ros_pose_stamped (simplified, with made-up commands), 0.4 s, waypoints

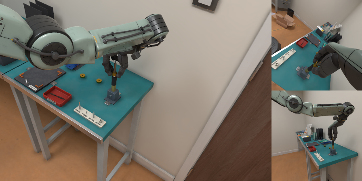R 616 -299 152, 0 0 -100, 23 97 0, 14, tips 19 38 149, 31 71 150, 9 71 150, -14 48 80. Camera -31 -483 702, 72 10 -69, 25 -96 13
pose: {position: {x: 0.6159, y: -0.2991, z: 0.1520}, orientation: {x: 0.117, y: 0.993, z: 0.001, w: 0.002}}
gripper: {position: 0.0143}
thumb: {thumb_x: 0.0195, thumb_y: 0.0376, thumb_z: 0.1489}
index: {index_x: 0.0309, index_y: 0.0715, index_z: 0.1497}
middle: {middle_x: 0.0085, middle_y: 0.0706, middle_z: 0.1501}
ring: {ring_x: -0.0136, ring_y: 0.0481, ring_z: 0.0797}

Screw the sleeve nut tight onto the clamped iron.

pose: {position: {x: 0.6151, y: -0.2993, z: 0.1519}, orientation: {x: 0.292, y: 0.956, z: 0.001, w: -0.002}}
gripper: {position: 0.0000}
thumb: {thumb_x: 0.0211, thumb_y: 0.0541, thumb_z: 0.1446}
index: {index_x: 0.0296, index_y: 0.0619, index_z: 0.1481}
middle: {middle_x: 0.0074, middle_y: 0.0654, middle_z: 0.1469}
ring: {ring_x: -0.0136, ring_y: 0.0481, ring_z: 0.0757}
